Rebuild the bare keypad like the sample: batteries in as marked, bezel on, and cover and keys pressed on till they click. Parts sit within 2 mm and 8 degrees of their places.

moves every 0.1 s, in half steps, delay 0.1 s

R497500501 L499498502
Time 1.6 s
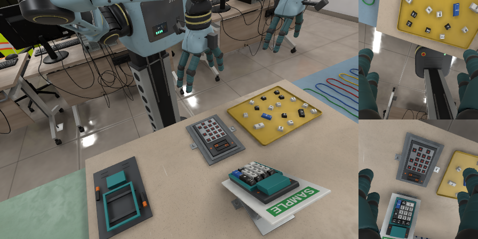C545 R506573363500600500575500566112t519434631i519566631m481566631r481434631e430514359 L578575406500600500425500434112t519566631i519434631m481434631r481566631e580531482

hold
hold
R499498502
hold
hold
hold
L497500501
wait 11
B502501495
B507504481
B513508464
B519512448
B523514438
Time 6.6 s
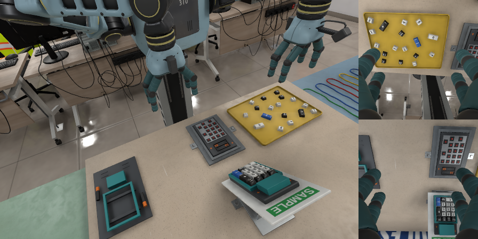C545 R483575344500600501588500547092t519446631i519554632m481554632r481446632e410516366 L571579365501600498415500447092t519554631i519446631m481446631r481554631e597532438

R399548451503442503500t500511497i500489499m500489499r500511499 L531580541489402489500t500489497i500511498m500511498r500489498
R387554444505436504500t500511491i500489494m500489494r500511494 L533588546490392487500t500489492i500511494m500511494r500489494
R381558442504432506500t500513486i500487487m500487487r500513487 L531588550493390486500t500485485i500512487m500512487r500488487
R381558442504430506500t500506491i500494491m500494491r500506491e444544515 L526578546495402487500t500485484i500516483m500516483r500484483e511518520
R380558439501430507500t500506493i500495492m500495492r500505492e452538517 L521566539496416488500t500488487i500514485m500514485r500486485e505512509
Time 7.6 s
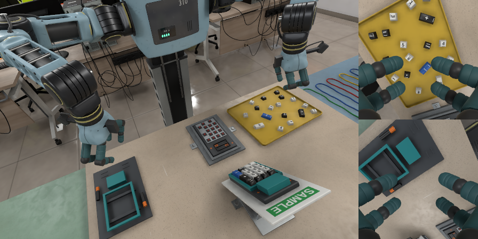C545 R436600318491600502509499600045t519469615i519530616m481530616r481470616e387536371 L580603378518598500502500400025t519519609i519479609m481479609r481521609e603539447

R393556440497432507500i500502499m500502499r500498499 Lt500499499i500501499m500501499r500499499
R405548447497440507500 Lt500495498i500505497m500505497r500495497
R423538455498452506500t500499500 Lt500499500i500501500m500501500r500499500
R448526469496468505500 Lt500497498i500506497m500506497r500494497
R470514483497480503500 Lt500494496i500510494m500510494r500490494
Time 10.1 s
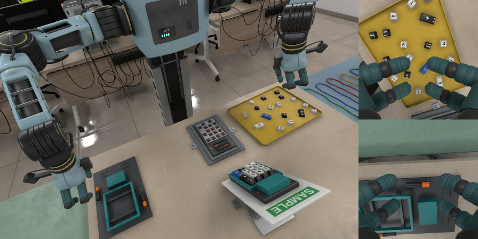C545 R415622305487599496465499594048t519468615i519532615m481532615r481468615e385544371 L580603378518598500502500400017t519517609i519484609m481484609r481516609e603539447

R499556502
R499542502
R499528502
R501516503
hold
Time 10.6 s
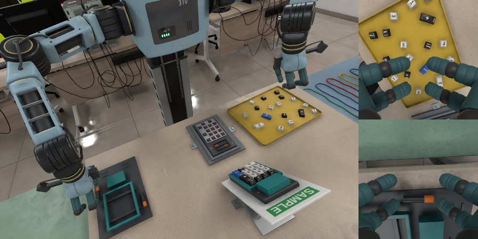C545 R414632305487599496465499594048t519468615i519532615m481532615r481468615e387547369 L580603378518598500502500400017t519517609i519484609m481484609r481516609e603539447

R501500503
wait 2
R499500502t500510494i500490494m500490494r500510494
R497502503
Rt500509495
Rt500503499i500497499m500501500r500499500
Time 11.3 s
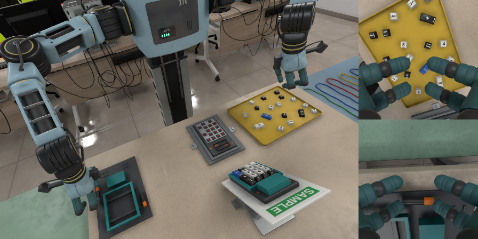C545 R414633305487599495465500594030t519478610i519523610m481524610r481476610e387548369 L580603378518598500502500400017t519517609i519484609m481484609r481516609e603539447

Rt500501498i500497497m500497497r500503497
Rt500503498i500495497m500494497r500506497
Rt500504498i500495497r500507497
Rt500503499
hold
Rm500494497
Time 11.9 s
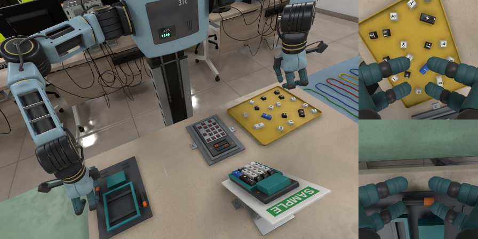C545 R414633305487599496465500594020t519482608i519518607m481523610r481476610e387548369 L580603378518598500502500400017t519517609i519484609m481484609r481516609e603539447

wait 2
R499492502
R501482503
R503468503499498502500
R511460505499496502500
R525462508500488500500
R544472514500480500500
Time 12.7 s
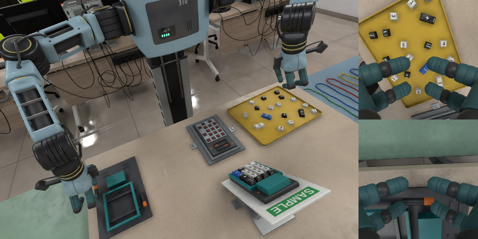C545 R415628305487599495463500593020t519482608i519518607m481523610r481477610e386546370 L580603378518598500502500400017t519517609i519484609m481484609r481516609e603539447

R565484521500470500500
R585492525500462500500
R599496528500456500500
R608498532500454500500e537488474
R611498536500452500500e542486472
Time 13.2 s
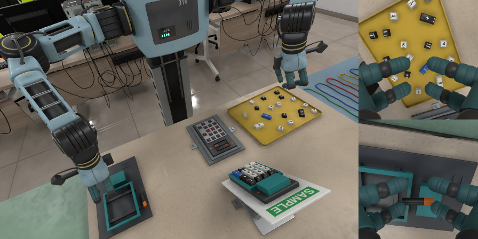C545 R431625309488599492441500581020t519482608i519518607m481523610r481477610e390545367 L580603378518598500502500400017t519517609i519484609m481484609r481516609e603539447

R611498536501452498500
R611498536501450498500
R612498534501450498500
R612498534501450498500
R613498536500452500500
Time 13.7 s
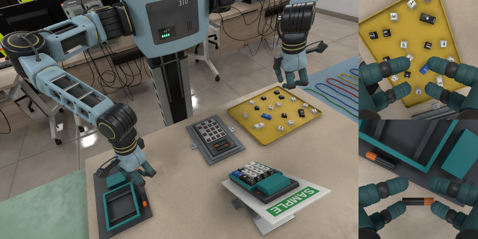C545 R455625316492599488416500554020t519482608i519518607m481523610r481477610e401543361 L580603378518598500502500400017t519517609i519484609m481484609r481516609e603539447

R613498536500452500500
R612498538501452498500e574498474
R612498538501450498500e577496478
R614496539499450497500e579498481
R614498539499450497500e582502485
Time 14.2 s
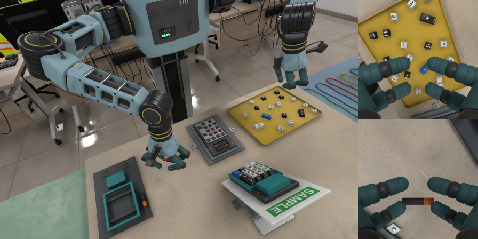C545 R479625324496599486402499521020t519482608i519518607m481523610r481477610e416543356 L580603378518598500502500400017t519517609i519484609m481484609r481516609e603539447

R614498539501452498500
R613498541501452498500
R611498540499452497500
R607500540499452497500
R601500538499454497500
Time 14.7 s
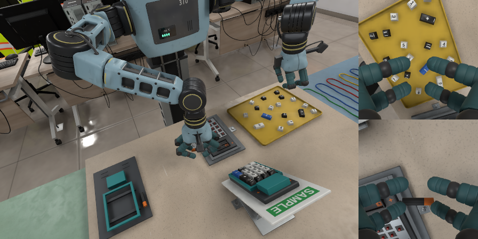C545 R504625332502599486401499485020t519482608i519518607m481523610r481477610e434544355 L580603378518598500502500400017t519517609i519484609m481484609r481516609e603538447

R585502531499462497500
R565502525499470497500
R541502517498482499500
R522500509500490500500
hold
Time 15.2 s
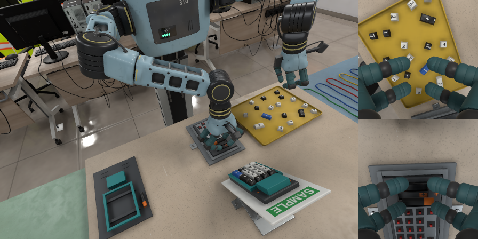C545 R520626338505599487408499462020t519482608i519518607m481523610r481477610e446547356 L581603378518598500502500400017t519517609i519484609m481484609r481516609e603538447

hold
hold
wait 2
R496500500
hold
R496500500
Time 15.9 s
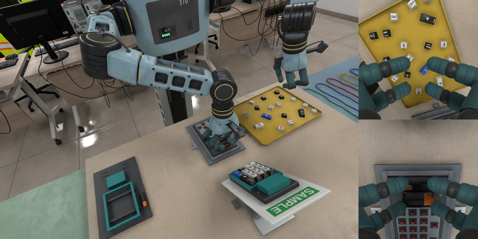C545 R521626338505599487408500461020t519482608i519518607m481523610r481477610e446547356 L580603378518598500502500400017t519517609i519484609m481484609r481516609e603538447

hold
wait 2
R497500503498498499500
R498504504
R498506504
R498510504
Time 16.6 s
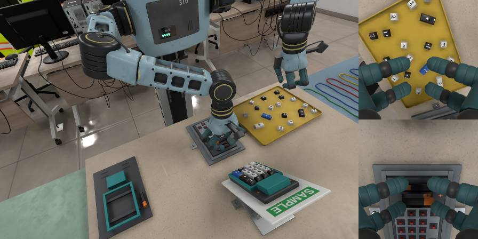C545 R520627338505599486408499460020t519482608i519518607m481523610r481477610e446547356 L580603378518598500502500400017t519517609i519484609m481484609r481516609e603538447

R497510501
R497510501
R497510501
hold
R497504501
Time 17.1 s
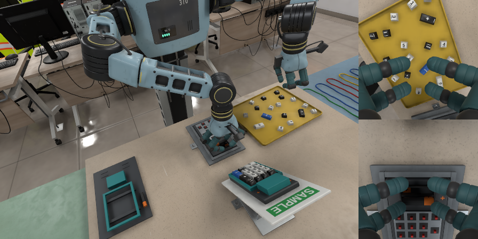C545 R520629338505599486408499460020t519482608i519518607m481523609r481476610e446548356 L580603378518598500502500400017t519517609i519484609m481484609r481516609e603538447

R497502501
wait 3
R497498501t500499501i500501501m500495498r500505498
R497496501t500494504i500506504m500500502r500500501
Rt500488507i500512507m500506505r500494504
R497494501t500487507i500513508m500509506r500492506
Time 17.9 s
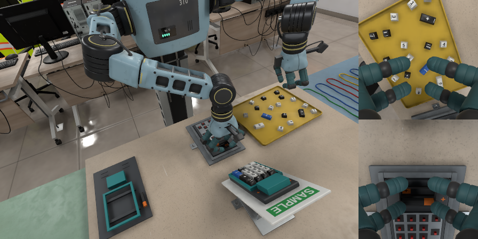C545 R520629338505599486408499460025t519479610i519520609m481523610r481476610e446548356 L580603378518598500502500400017t519517609i519484609m481484609r481516609e603538447

R497484501i500510505r500492505
R497472501
R499470502t500499500
R499474502r500499500
hold
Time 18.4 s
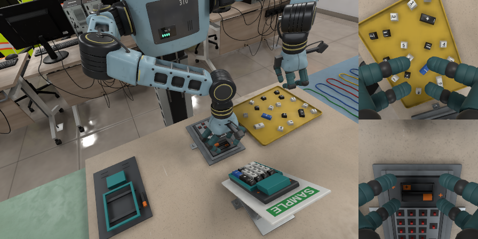C545 R520625338506599486408499460048t519468616i519532615m481532616r481468616e445546356 L580603378518598500502500400017t519517609i519484609m481484609r481516609e603538447

R497492501
hold
hold
hold
R492498499500502500500t500502499i500497499m500498499r500503499
R483498493500508500500t500504498i500494498m500494498r500506498
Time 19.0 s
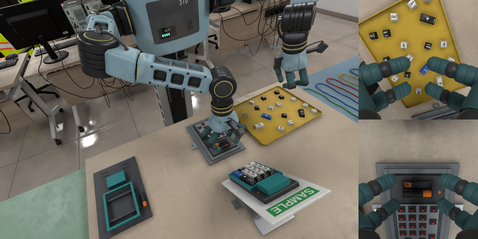C545 R520624338505599486408499460047t519468615i519532615m481532616r481468616e445546356 L580603378518598500502500400017t519517609i519484609m481484609r481516609e603538447

R462498477498524499500t500501499i500498499m500498499r500502499
R436500462496540498500t500503499i500495498m500495498r500505498
R405500443496558498500t500500499i500501499m500500499r500500499e440486492
R384500430494572498500
R370500422494582500500t500500499m500501499
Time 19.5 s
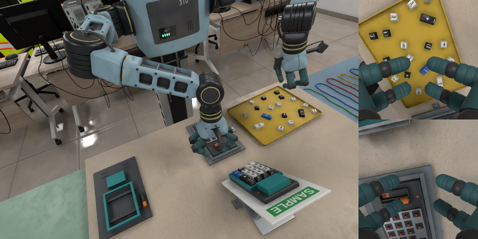C545 R509624330502599484401500485040t519471613i519527613m481528614r481473614e438544355 L581603378517598500502500400017t519517609i519484609m481484609r481516609e603539447

R368500423493586501500r500499499
R367500425492586503500
R366498426494586504500
R366498426493586506500
R368498427493586506500
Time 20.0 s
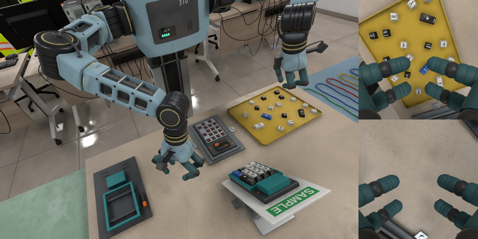C545 R478624312489598481414500552042t519472613i519529613m481528613r481471613e420543355 L580603378517598500502500400017t519517609i519484609m481484609r481516609e603539447

R373502431495582507500
R383504438495578507500
R403512451495564507500e498510499
R429522464496548505500
R458530480498528504500
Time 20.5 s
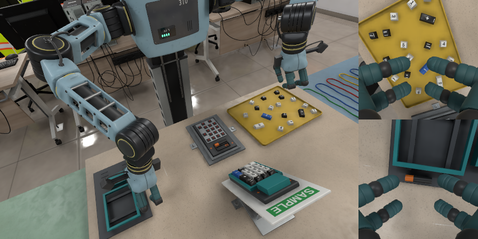C545 R454626299477597488452500588042t519472613i519529613m481528613r481471613e415545356 L580603378518598500502500400017t519517609i519484609m481484609r481516609e603538447

R480536491499514502500
R494528498
R497520501
R499508502
hold
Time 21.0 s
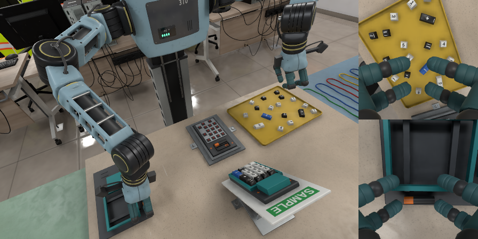C545 R452632298475596489458500591042t519472613i519529613m481528613r481471613e417548356 L580603378518598500502500400017t519517609i519484609m481484609r481516609e603538447

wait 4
R501498503
hold
hold
hold
R500500504500504500500t500503497i500496497m500497497r500503497
R500502504500506500500t500509496i500491496m500492496r500509496
R500502504500506500500t500509497m500491497r500509497
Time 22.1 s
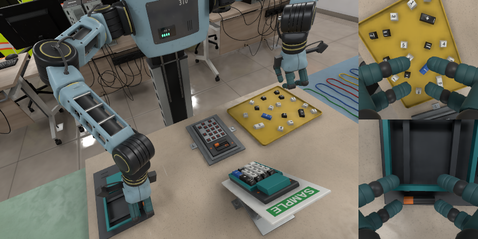C545 R452632298475596489459500591038t519473611i519527612m481527612r481473612e417548355 L580603378518598500502500400017t519517609i519484609m481484609r481516609e603538447

R498502504t500500499i500499499m500499499r500501499
Rt500503498i500495497m500495497r500505497
Rt500504498i500495497m500495497r500506497
hold
Rr500503499
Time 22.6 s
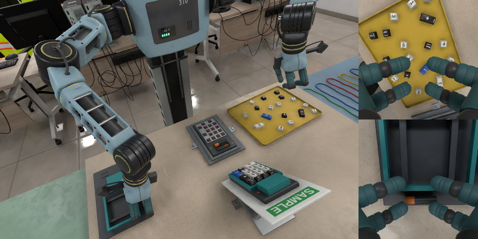C545 R452632298475596490461500592022t519481608i519519608m481518608r481482608e417549355 L580603378518598500502500400017t519517609i519484609m481484609r481516609e603538447

Rt500499502i500501502m500501502r500498502
Rm500502502
R499494502t500498501
R499488502t500499500
R501474503
R503464503500498500500
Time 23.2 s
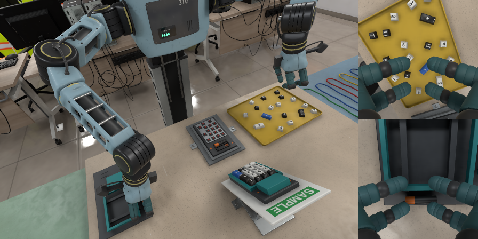C545 R452631298475596490461500592022t519481609i519519609m481519609r481481609e417548356 L580603378518598500502500400017t519517609i519484609m481484609r481516609e603538447

R513460510500490500500
R528466516501480498500
R547478526501468498500
R568488535502456496500
R585496544503444497500
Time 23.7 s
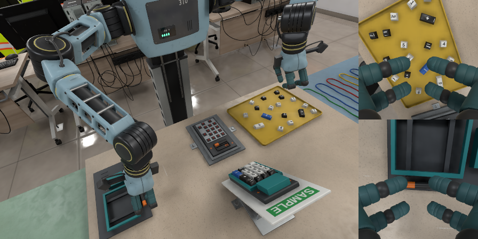C545 R458625301477596487449500586022t519481609i519519609m481519609r481481609e416544356 L580603378518598500502500400017t519517609i519484609m481484609r481516609e603538447

R597498549504436495500
R602498551504434495500
R603498554504432495500e539496495
R605500555506432496500e550494495
R605500555506432496500e552498496
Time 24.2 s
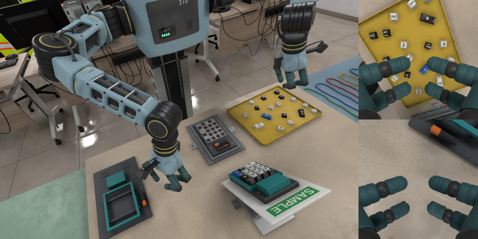C545 R479625311488597481415500553022t519481609i519519609m481519609r481481609e423543355 L580603378518598500502500400017t519517609i519484609m481484609r481516609e603539447

R606498557506432496500
R606498557505432498500
R605498559505432498500
R605500559507432499500
R601502560507434499500
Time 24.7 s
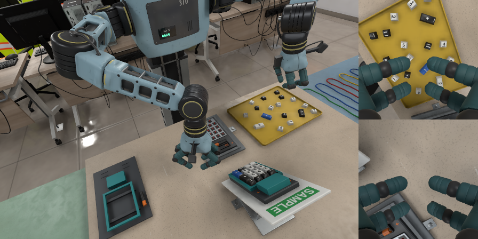C545 R502625323498598482400499505022t519481609i519519609m481519609r481481609e436544355 L580603378518598500502500400017t519517609i519484609m481484609r481516609e603539447

R595502557507438499500
R581502549504448500500
R564502540503460499500
R539502525501474498500
R520502515501486498500
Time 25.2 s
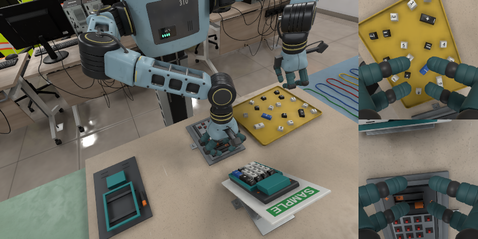C545 R521625334504599486406499466022t519481609i519519609m481519609r481481609e447547357 L581603378518598500502500400017t519517609i519484609m481484609r481516609e603539447

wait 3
R497498501
hold
hold
R496498500
hold
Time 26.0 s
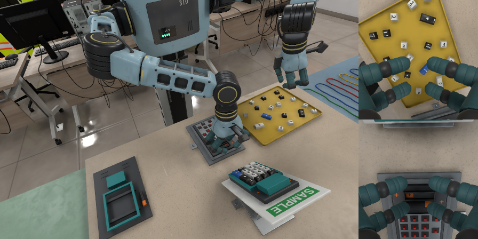C545 R523626335505599487408500462022t519481609i519519609m481519609r481481609e448547357 L580603378518598500502500400017t519517609i519484609m481484609r481516609e603539447

hold
hold
R492498499500502500500t500494500i500506500m500506500r500494500
R483496493500508500500t500490504i500510504m500510504r500490504
R460494481498522499500
R434494466496540498500t500495503
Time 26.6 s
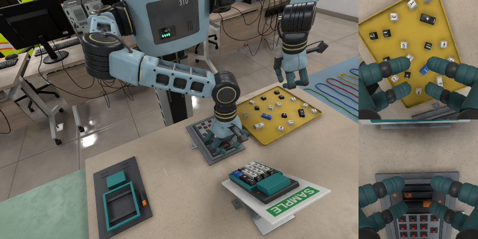C545 R521625334505599487407500464035t519474611i519525611m481525611r481475611e446547356 L581603378517598500502500400017t519517609i519484609m481484609r481516609e603539447

R404496449494558498500
R381496437494572500500i500501500e428482491
R366498431493580501500
R363498429493584501500
R363498429492584503500
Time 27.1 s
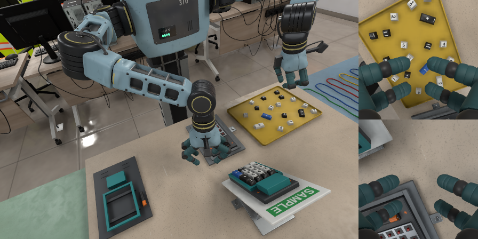C545 R499625322498598482401500510041t519471613i519529613m481528613r481471613e430544354 L580603378517598500502500400017t519517609i519484609m481484609r481516609e603538447

R363498434494584504500
R365498435493584506500
R364498436493584506500
R370498439493582506500
R378502444495578507500
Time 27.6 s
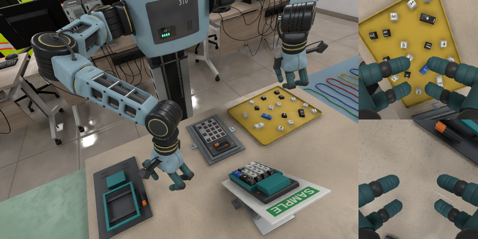C545 R470624307484597482426500567041t519471613i519529613m481528613r481471613e417544356 L580603378518598500502500400017t519517609i519484609m481484609r481516609e603538447

R399512456497564507500
R426524469498548506500
R456534481498530504500
R480536491e517516496 Le499500497
R492530499
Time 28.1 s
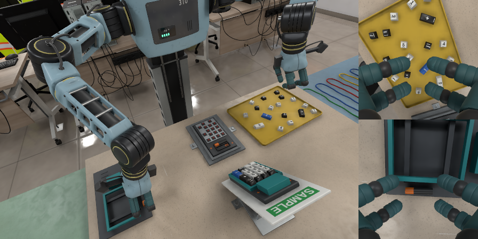C545 R452629299475596489457499590041t519471613i519529613m481528613r481471613e416548356 L580603378518598500502500400017t519517609i519484609m481484609r481516609e603538447

R497520501
hold
hold
hold
hold
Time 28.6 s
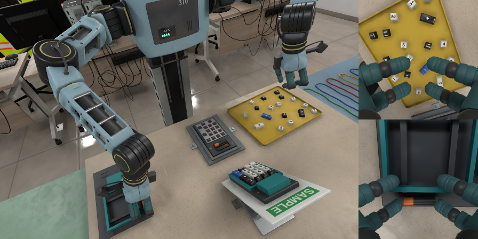C545 R451632298475596489458499591041t519471613i519529613m481529613r481471613e417548356 L580603378518598500502500400017t519517609i519484609m481484609r481516609e603538447

hold
R501500503
hold
R501500503
hold
hold
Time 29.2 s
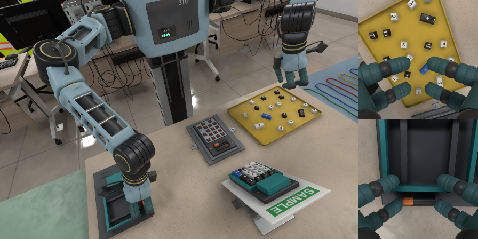C545 R452632299475596489458499591041t519471613i519529613m481529613r481471613e417548356 L580603378518598500502500400017t519517609i519484609m481484609r481516609e603538447

hold
Rt500502498i500498498r500502498
R497502503t500509496i500491496r500508496
Rr500508496
Rt500499500i500499500m500498499r500501500
Rt500497501i500500501m500495498r500501500
